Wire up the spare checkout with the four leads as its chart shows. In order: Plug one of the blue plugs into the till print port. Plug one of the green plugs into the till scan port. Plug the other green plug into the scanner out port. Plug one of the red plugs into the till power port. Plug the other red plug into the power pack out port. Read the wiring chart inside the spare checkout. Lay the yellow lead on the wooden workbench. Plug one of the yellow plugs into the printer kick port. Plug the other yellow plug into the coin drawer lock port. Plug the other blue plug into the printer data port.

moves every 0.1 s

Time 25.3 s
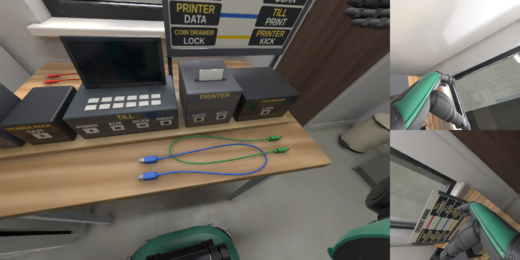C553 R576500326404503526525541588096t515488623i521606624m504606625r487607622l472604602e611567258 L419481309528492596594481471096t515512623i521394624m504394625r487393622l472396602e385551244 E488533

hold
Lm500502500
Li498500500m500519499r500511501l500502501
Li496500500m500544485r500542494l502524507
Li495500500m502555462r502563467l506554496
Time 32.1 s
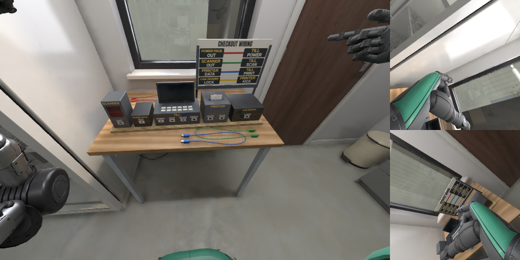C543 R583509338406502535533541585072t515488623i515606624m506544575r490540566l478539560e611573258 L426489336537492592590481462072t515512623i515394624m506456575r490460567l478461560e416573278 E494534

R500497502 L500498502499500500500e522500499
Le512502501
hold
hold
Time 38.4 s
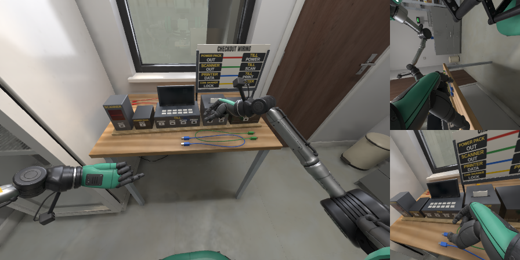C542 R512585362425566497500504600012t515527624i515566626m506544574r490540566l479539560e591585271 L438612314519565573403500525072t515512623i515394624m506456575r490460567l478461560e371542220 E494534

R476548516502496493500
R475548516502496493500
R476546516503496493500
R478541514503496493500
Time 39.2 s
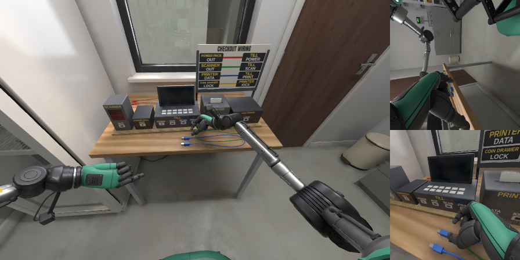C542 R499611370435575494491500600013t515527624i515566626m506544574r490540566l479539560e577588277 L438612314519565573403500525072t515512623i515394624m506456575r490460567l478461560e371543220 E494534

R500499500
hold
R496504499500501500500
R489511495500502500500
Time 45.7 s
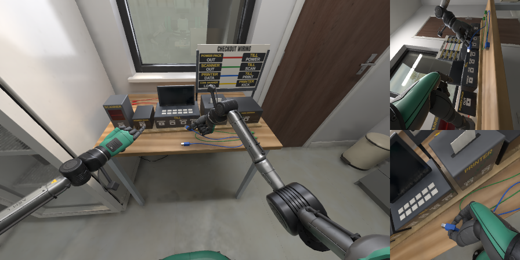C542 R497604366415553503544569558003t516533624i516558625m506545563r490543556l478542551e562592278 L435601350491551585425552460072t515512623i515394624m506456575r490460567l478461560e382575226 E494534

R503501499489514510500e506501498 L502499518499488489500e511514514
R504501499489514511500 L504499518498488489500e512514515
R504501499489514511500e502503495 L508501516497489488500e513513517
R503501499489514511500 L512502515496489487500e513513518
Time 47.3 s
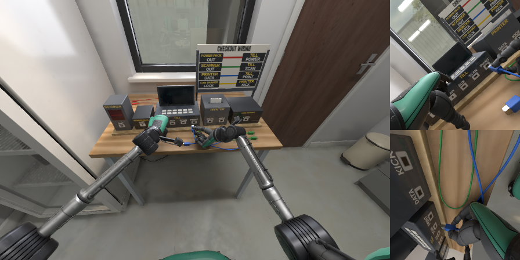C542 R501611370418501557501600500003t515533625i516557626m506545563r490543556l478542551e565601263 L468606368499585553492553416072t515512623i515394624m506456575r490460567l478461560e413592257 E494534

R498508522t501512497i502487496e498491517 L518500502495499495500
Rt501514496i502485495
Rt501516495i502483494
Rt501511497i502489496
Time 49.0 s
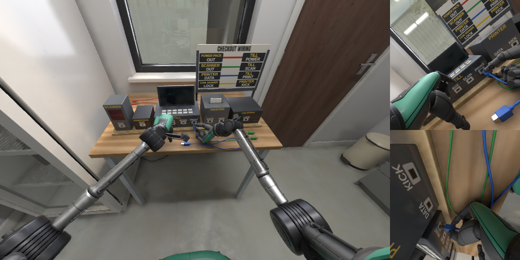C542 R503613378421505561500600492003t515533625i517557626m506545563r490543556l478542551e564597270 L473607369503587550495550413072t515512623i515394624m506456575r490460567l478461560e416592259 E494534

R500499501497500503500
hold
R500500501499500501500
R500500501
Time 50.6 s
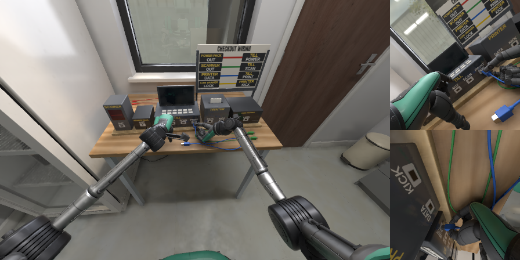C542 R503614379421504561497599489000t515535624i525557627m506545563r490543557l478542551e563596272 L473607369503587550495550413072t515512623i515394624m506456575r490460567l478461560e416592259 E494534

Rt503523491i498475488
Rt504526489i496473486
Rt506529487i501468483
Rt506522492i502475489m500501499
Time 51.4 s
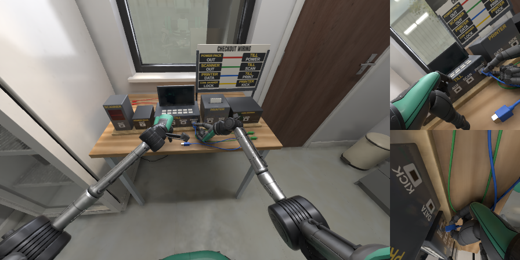C542 R503613380421504561497599489000t510536624i523555626m506546562r490543556l478542551e563596272 L473607369503587550495550413072t515512623i515394624m506456575r490460567l478461560e416592259 E494534

Rt507519493i497479491
Rt508523492i499476489
Rt508518494i501480492
Rm500499500
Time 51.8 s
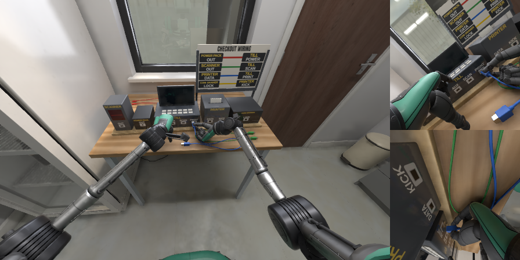C542 R503613380421504561497599489001t509535624i516556626m506546562r490543556l478542551e563596272 L473607369503587550495550413072t515512623i515394624m506456575r490460567l478461560e416592259 E494534

hold
hold
R500499501498500500500
R499498502497500500500
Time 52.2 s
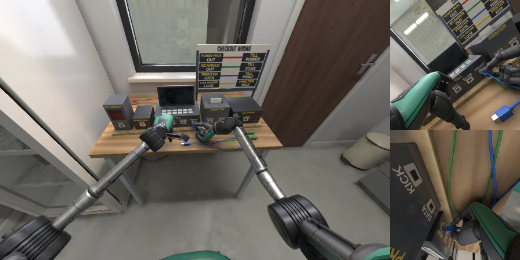C542 R503613380421505561497599488001t509535624i517556627m506545562r490543556l478542551e563596272 L473607369503587550495550413072t515512623i515394624m506456575r490460567l478461560e416592259 E494534

R499497502497500500500
Rt508523492i503476489
Rt508526490i504472487
Rt509529488i505469485
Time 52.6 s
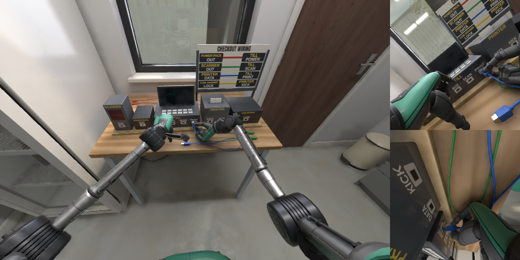C542 R503613380421507561497599486000t508535624i517556626m506545562r490543556l478542551e562595273 L473607369503587550495550413072t515512623i515394624m506456575r490460567l478461560e416592259 E494534

Rt510532486i506466482
R500498501499500500500t511537482i507462478
R500498503497500500500
hold
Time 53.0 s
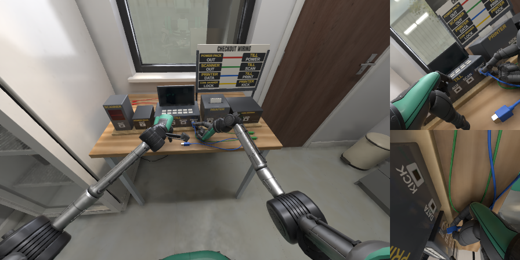C542 R503613381421508561497599483000t503536623i517553626m506545562r490543556l478542551e562595274 L473606369503587550495550413072t515512623i515394624m506456575r490460567l478461560e416592259 E494534

R500500501498500499500t513531487i505470484
Rt516521494i503480491m500501499r500500499l500501499
Rt519515498i502488495m500501500
hold
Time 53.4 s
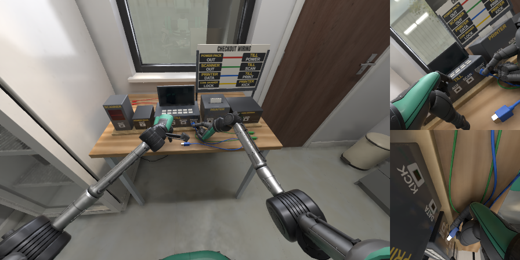C542 R503613381421509560498598482000t496539621i517547624m506546562r490543555l478543550e562594275 L473607369503587550495550413072t515512623i515394624m506456575r490460567l478461560e416592259 E494534

Ri502488495m500500501l500499500
hold
Rt519517496i502486493r500500501
hold
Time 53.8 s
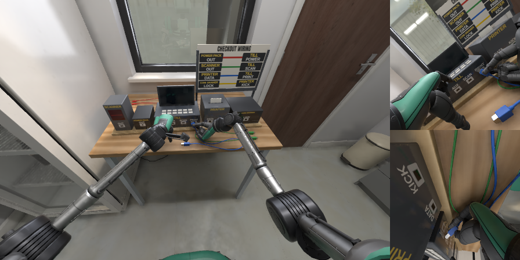C542 R503613381421509560498598482000t499539622i518550625m506546562r490543555l477542550e562594275 L473607369503587550495550413072t515512623i515394624m506456575r490460567l478461560e416592259 E494534

hold
hold
hold
hold
hold
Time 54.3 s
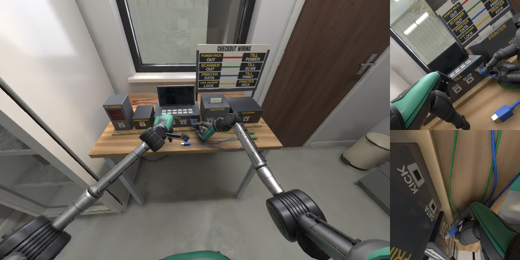C542 R503613381421509560498598482000t498537622i517549625m506546562r490543556l478542550e562594275 L473607369503587550495550413072t515512623i515394624m506456575r490460567l478461560e416592259 E494534

R502500501498500500500
R503501501497500500500
R502501501497500500500
R501501500
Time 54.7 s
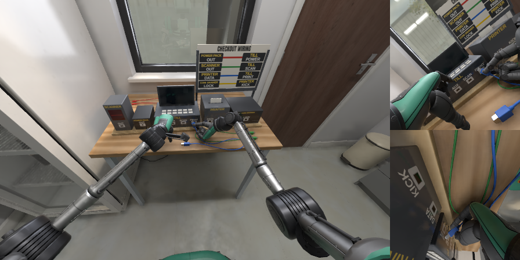C542 R503613381421511560498598479000t498537622i517549625m506546562r490543556l478542550e562593276 L473607369503587550495550413072t515512623i515394624m506456575r490460567l478461560e416592259 E494534

hold
hold
hold
R500501500498500500500
R500501500496500500500
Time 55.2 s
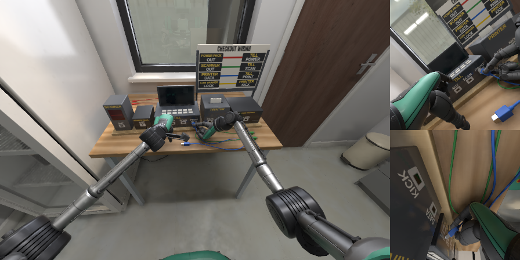C542 R504614381421512560498597477000t498537622i517549625m506546562r490543556l478542550e562593277 L473607369503587550495550413072t515512623i515394624m506456575r490460567l478461560e416592259 E494534

hold
hold
R500500500
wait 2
R499500501498500499500
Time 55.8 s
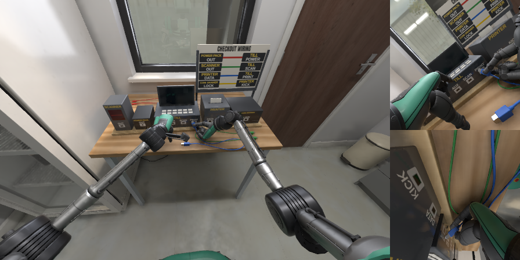C542 R504614381421513560498597475000t498537622i517549625m506546562r490543556l478542550e562592277 L473607369503587550495550413072t515512623i515394624m506456575r490460567l478461560e416592259 E494534

R499500502496500499500
hold
hold
hold
R500499501498500500500
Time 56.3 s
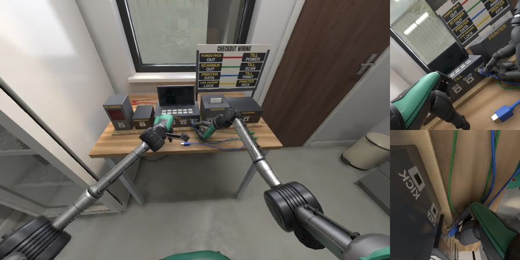C542 R503614382421516559499596472000t498537622i517549625m506546562r490543556l478542550e561591279 L473607369503587550495550413072t515512623i515394624m506456575r490460567l478461560e416592259 E494534

R500499502496500500500
hold
hold
Rt518522494i503482492l501500501
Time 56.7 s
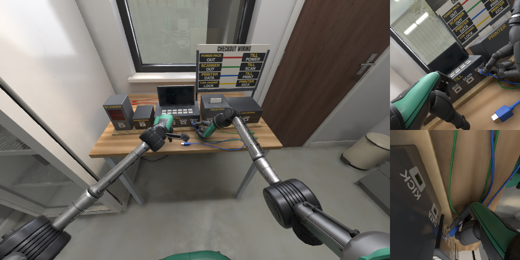C542 R503614382421518558499595469000t498538622i517548624m506546562r490543556l478542550e560590281 L473607369503587550495550413072t515512623i515394624m506456575r490460567l478461560e416592259 E494534

Rt518518496i503485494
hold
Rt518519496i502485493
Rt519520496i503485493
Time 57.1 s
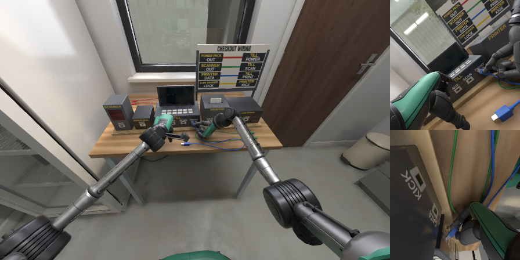C542 R503614382421518559499595469000t497538622i518546624m506546562r490543556l478542551e560590280 L473607369503587550495550413072t515512623i515394624m506456575r490460567l478461560e416592259 E494534

hold
hold
hold
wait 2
R500499502498500499500
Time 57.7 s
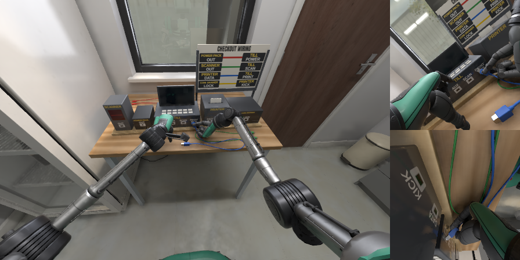C542 R503614382421518559499595469000t497538622i518547624m506546562r490543556l478542551e560590281 L473607369503587550495550413072t515512623i515394624m506456575r490460567l478461560e416592259 E494534

R500499503496500499500
hold
Rt520523494i503482491
Rt520526492i504479489
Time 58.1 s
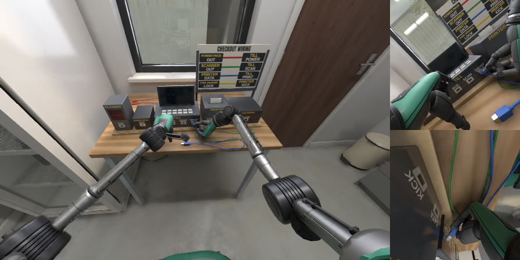C542 R503614383421521558500594465000t496540621i518546624m506546562r490543556l478542551e560588282 L473606369503587550495550413072t515512623i515394624m506456575r490460567l478461560e416592259 E494534

Rt521529490i505476486
Rt522532488i505474484
Rt521518496i502490494r499500499l500500499
Ri500501501
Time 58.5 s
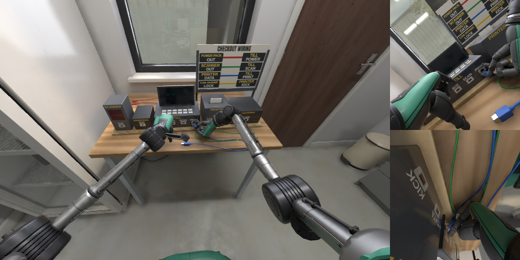C542 R503614383421521558499594465000t508556618i521527614m506547562r490543556l478542551e560588282 L473607369503587550495550413072t515512623i515394624m506456575r490460567l478461560e416592259 E494534

Rt510512495i501497498m500498500
Rt508487506i496522511m500497502r500499502l501500502
Rt507487506m500497506r500498505l501499505
Rm500497508r501498507l501498506
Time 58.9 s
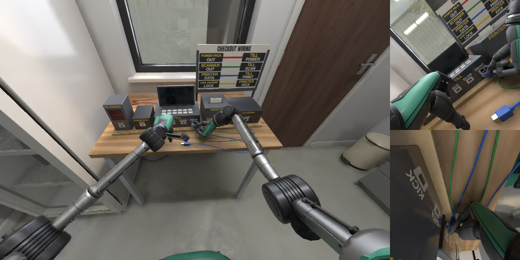C542 R503614383421521558499594465000t508549622i519538620m506545565r490542558l478541552e560588282 L473607369503587550495550413072t515512623i515394624m506456575r490460567l478461560e416592259 E494534

Rt511525486i504483489m500499503r500499502l501499502
Rt509518491i503488494m500500497r500501497l500501498
R500499501t507508497i501497499m500500497r500500497l501501498
R500500501499500500500t505489504i499515506m500500497r500501497l500501498
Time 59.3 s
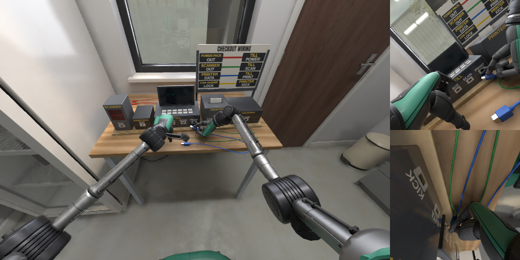C542 R503614383421521558499594465000t508552620i519537620m506545567r490542558l478541553e560588282 L473607369503587550495550413072t515512623i515394624m506456575r490460567l478461560e416592259 E494534

Rt505490504m500500499r500501500l501500500
R500500500t505491504m500499503r500500503l500499503
Rt506497502i501507502
Rt505499501l500499502
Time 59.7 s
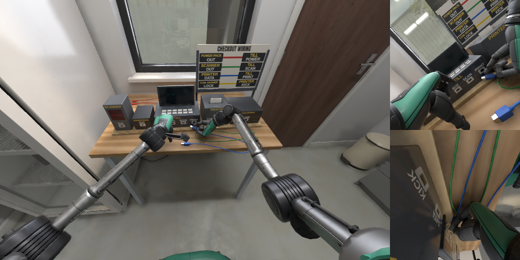C542 R503614384421521558499593464000t508547622i519543622m506544568r490541561l479540555e559588283 L473607369503587550495550413072t515512623i515394624m506456575r490460567l478461560e416592259 E494534

hold
Rt504498501m500500499
Ri501504502r500500499
hold
R500499499t503497501
R501496497t503492502i501508503m500500502r500500501
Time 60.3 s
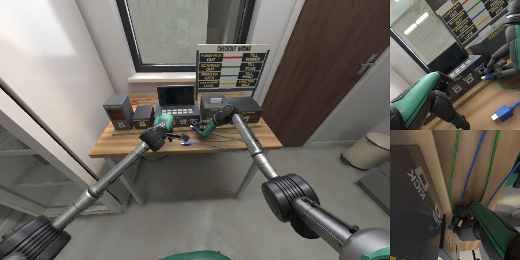C542 R503614383421521558499593464000t509548621i520543622m506544568r490541561l478540555e559588283 L473607369503587550495550413072t515512623i515394624m506456575r490460567l478461560e416592259 E494534

R502492494t503484503i500516505r500499503l500500502
R503490493t502479503i499522504m500500506r500498504l500499504
R503490494502499498500i499518502
R503492495506496494500t501492500i498509499r500500502
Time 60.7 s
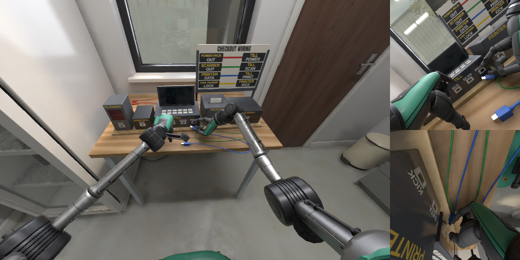C542 R504610381421522557501594466011t511528624i520565626m506543574r490539565l478539559e561589281 L473607369503587550495550413072t515512623i515394624m506456575r490460567l478461560e416592259 E494534

R502495497509493490500
R502497498511492487500t502499500i498500500r500501501
R502497500512491487500
R502498499513491487500i498500500
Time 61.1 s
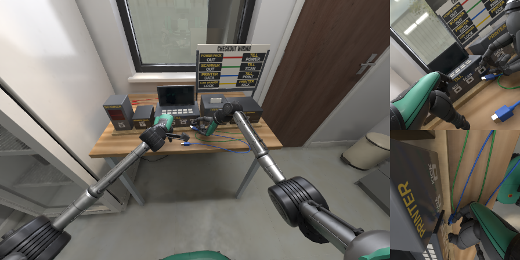C542 R505609380419527552521596482013t513527624i518566626m506544574r490540566l478539559e564589281 L473607369503587550495550413072t515512623i515394624m506456575r490460567l478461560e416592259 E494534

R502498499513491486500t501501500i498500500
R502499499513491486500t501501500
R501498499513491486500
R502498499512491486500t501500500i499499500
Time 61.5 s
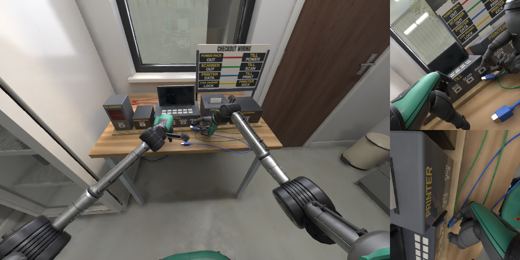C542 R506609380419534547540592503013t514528624i516567626m506544574r490540566l478539559e567589281 L473607369503587550495550413072t515512623i515394624m506456575r490460567l478461560e416592259 E494534

R502498499512491487500t501500500
R502498499513492487500
R502499499513492486500
R501498499513491486500
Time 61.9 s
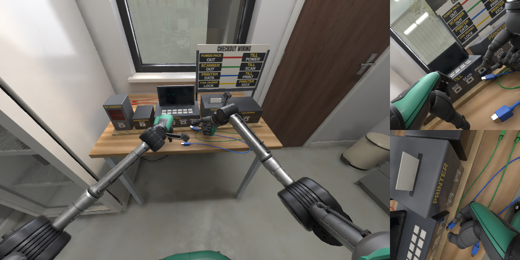C542 R507609379421542544555580523012t515527624i515566626m506544574r490540566l478539559e570588280 L473607369503587550495550413072t515512623i515394624m506456575r490460567l478461560e416592259 E494534

R502498499512491486500
R501498498512491487500e512497499
R502498499513492487500
R502497499513491487500
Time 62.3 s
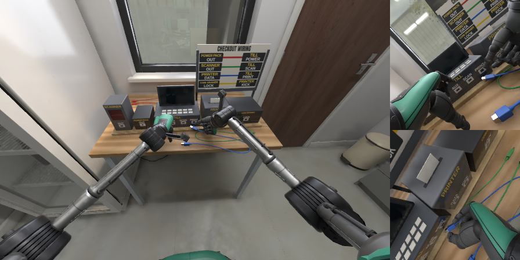C542 R508608379424549542565563543012t515527624i515566626m506544574r490540566l478539559e574587279 L473607369503587550495550413072t515512623i515394624m506456575r490460567l478461560e416592259 E494534

R501498498512491486500
R501498498512491486500
R501498499513492487500
R502499499513492487500
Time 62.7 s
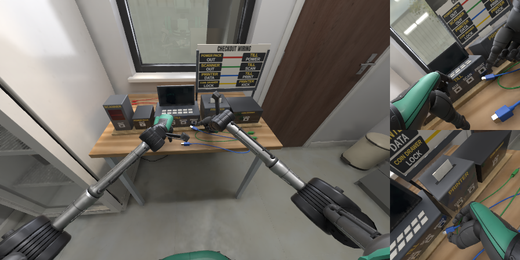C542 R508608378429556542568541560012t515527624i515566626m506544574r490540566l478539559e578587278 L473606369503587550495550413072t515512623i515394624m506456575r490460567l478461560e416592259 E494534

R502499498513491487500
R501499498513491486500
R501498498513491486500
R501498498512491487500e510496498
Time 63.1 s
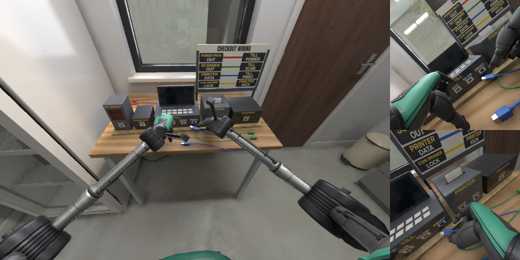C542 R509608378435562544565516574012t515527624i515566626m506544574r490540566l478539559e581587277 L473606369503587550495550413072t515512623i515394624m506456575r490460567l478461560e416592259 E494534

R502499499512492487500
R502499499513492487500
R501499498513491486500
R501498498513491486500
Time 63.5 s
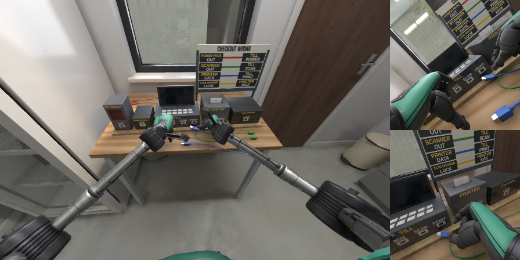C542 R510607378442566547556491582012t515527624i515566626m506544574r490540566l478539559e585586275 L473607369503587550495550413072t515512623i515394624m506456575r490460567l478461560e416592259 E494534

R501499498512491487500
R502499498512491487500e510496497
R501500498513491487500
R501499498513492487500
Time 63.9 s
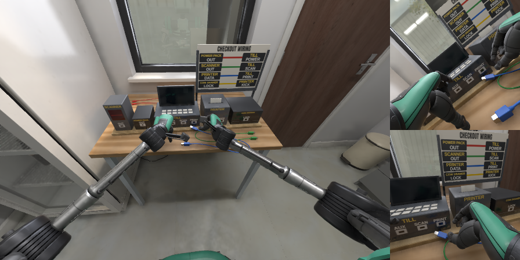C542 R511607377448568552542467585012t515527624i515566626m506544574r490540566l478539559e588584274 L473607369503587550495550413072t515512623i515394624m506456575r490460567l478461560e416592259 E494534

R501500497511492488500
R501499499507495492500
hold
hold
